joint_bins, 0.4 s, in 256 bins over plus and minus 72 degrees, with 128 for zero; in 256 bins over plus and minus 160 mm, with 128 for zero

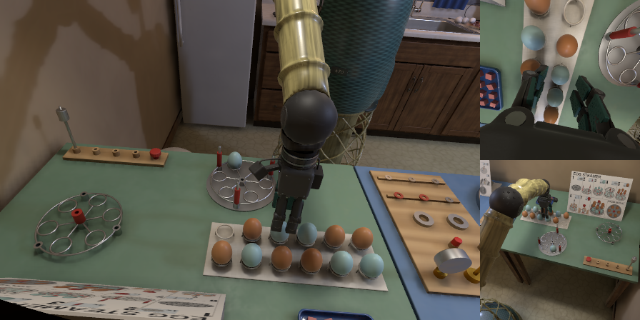R joints 126 -2 23 74 -21 -55 103, 884 -6 97, 1 0 -100, -96 -26 0, 53. Torso joints 532. Base. Camera 1285 32 541, -73 -27 -62, -39 92 6

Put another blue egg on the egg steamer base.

127 128 128 128 128 129 128 120 128 128 128 128
